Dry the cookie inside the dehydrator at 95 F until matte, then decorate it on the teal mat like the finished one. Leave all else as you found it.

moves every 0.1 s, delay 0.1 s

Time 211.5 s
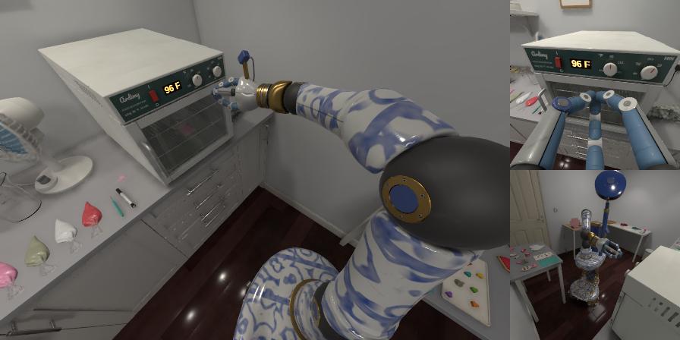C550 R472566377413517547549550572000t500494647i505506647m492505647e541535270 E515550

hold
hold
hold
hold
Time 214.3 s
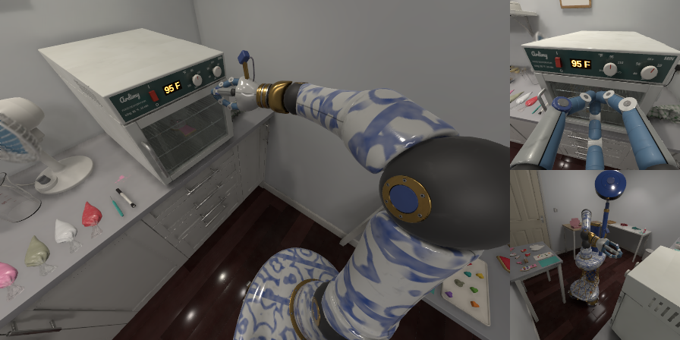C550 R472566377413517547549550572000t500494647i505506647m492505647e541535270 E515550

hold
hold
hold
hold
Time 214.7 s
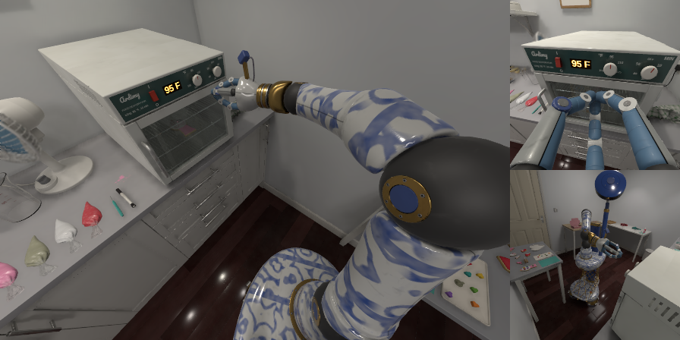C550 R472566377413517547549550572000t500494647i505506647m492505647e542535270 E515550

hold
hold
hold
hold
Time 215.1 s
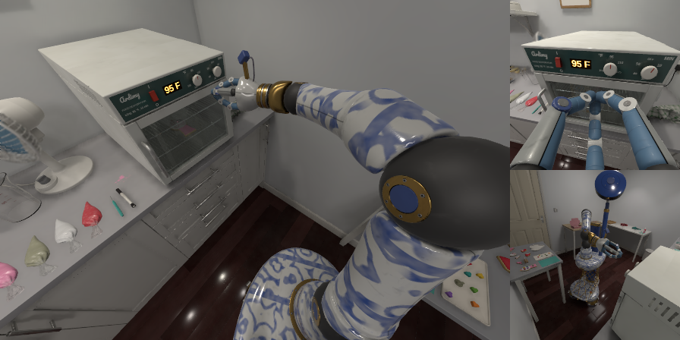C550 R472566377413517547549550572000t500494647i505506647m492505647e541535270 E515550

hold
hold
hold
hold
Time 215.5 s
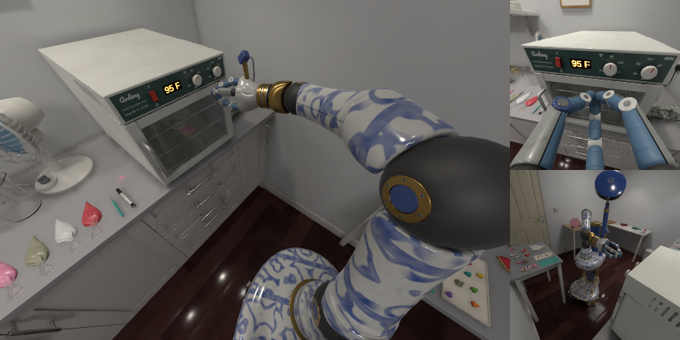C550 R472566377413517547549550572000t500494647i505506647m492505647e542535270 E515550

hold
hold
hold
hold
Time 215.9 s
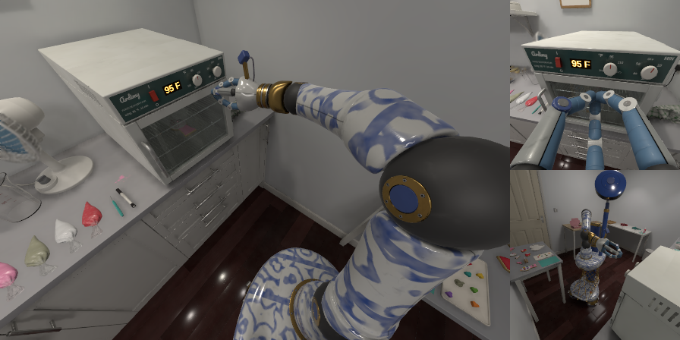C550 R472566377413517547549550572000t500494647i505506647m492505647e541535270 E515550

hold
hold
hold
hold
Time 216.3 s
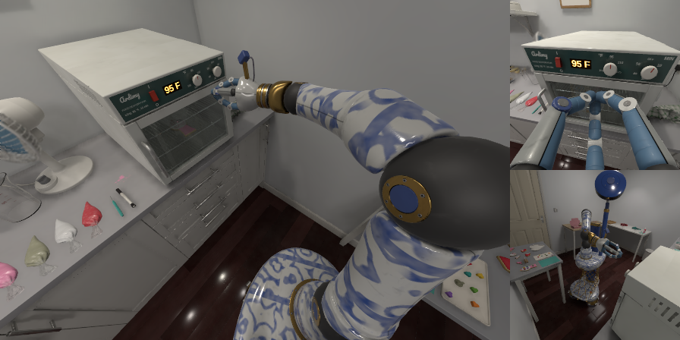C550 R472566377413517547549550572000t500494647i505506647m492505647e542535270 E515550

hold
hold
hold
hold
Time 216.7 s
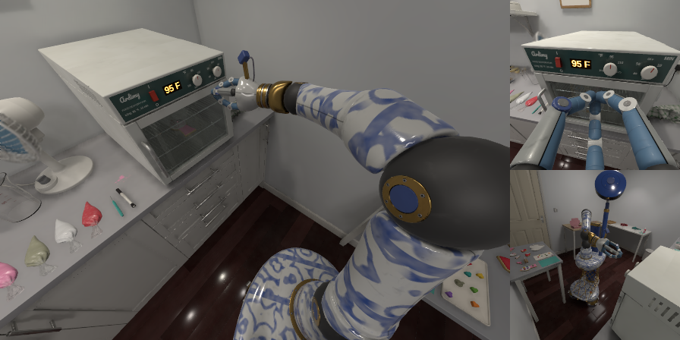C550 R472566377413517547549550572000t500494647i505506647m492505647e541535270 E515550

hold
hold
hold
hold
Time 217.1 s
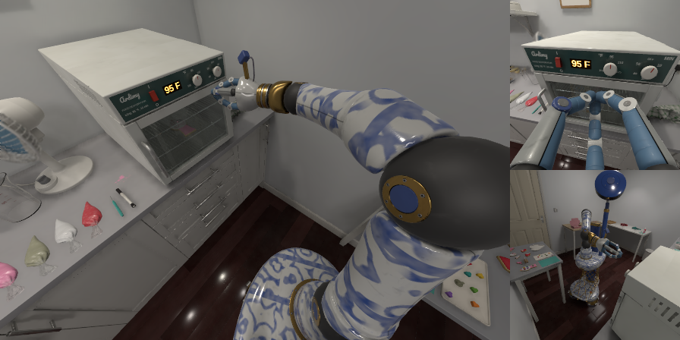C550 R472566377413517547549550572000t500494647i505506647m492505647e541535270 E515550

hold
hold
hold
hold
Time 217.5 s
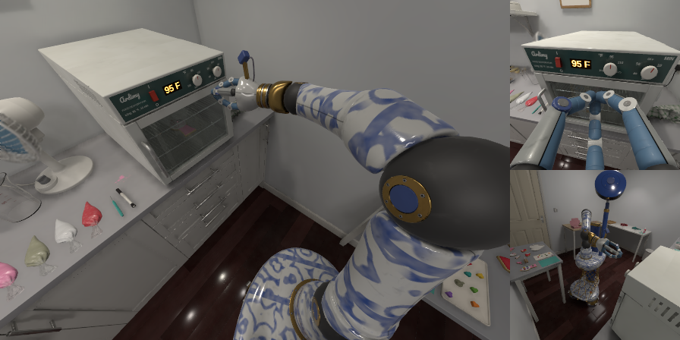C550 R472566377413517547549550572000t500494647i505506647m492505647e541535270 E515550

hold
hold
hold
hold
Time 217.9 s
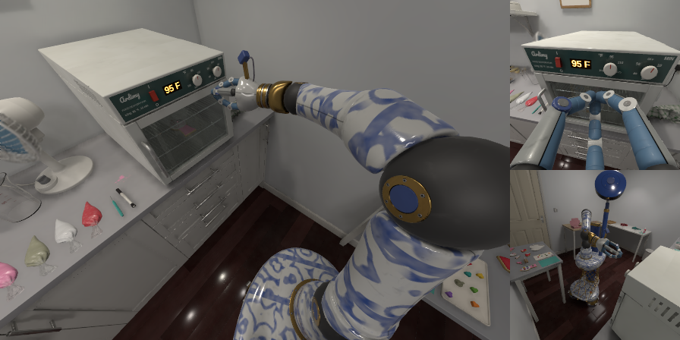C550 R472566377413517547549550572000t500494647i505506647m492505647e541535270 E515550

hold
hold
hold
hold
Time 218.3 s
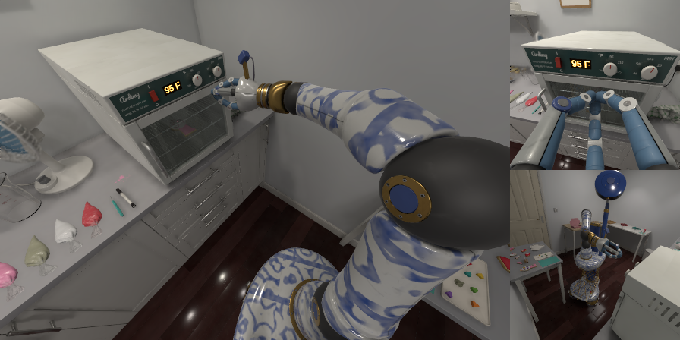C550 R472566377413517547549550572000t500494647i505506647m492505647e541535270 E515550

hold
hold
hold
hold
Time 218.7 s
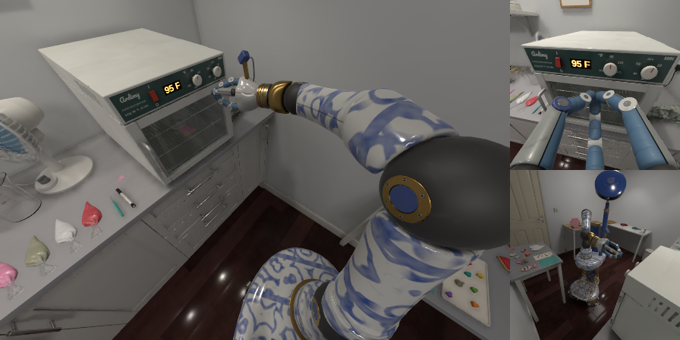C550 R472566377413517547549550572000t500494647i505506647m492505647e541535270 E515550

hold
hold
hold
hold
